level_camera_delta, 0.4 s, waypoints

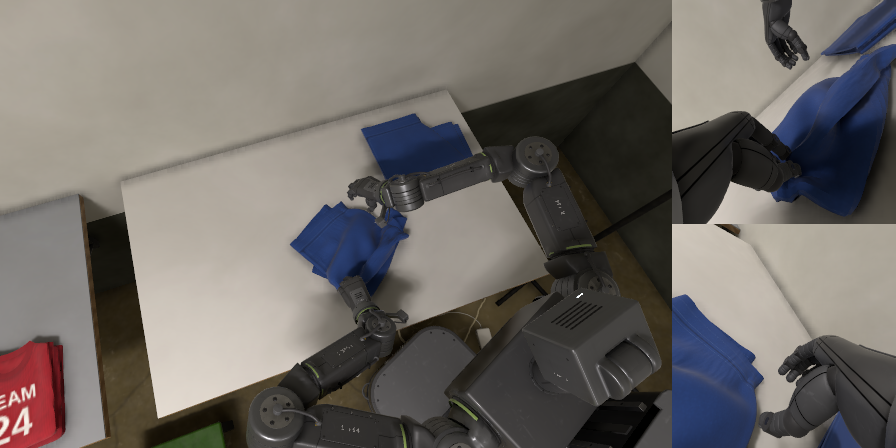R 78 975 487, -6 100 5, -77 -8 64, 45, tips 13 11 104, 18 68 105, 4 68 105, -11 68 102, -23 70 91. L 55 1028 265, -14 94 31, 37 34 -86, 0, tips 17 -35 104, 18 -49 107, 1 -42 105, -11 -38 102, -23 -40 92. Base. Camera 1080, 1 92 40, 100 -1 0

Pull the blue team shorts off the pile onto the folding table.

R456549535495500494499t500500500i500501500m500500499r500500500l500499500 L500500500500500500500t503461471i497534482m503511493r500499500l500500500
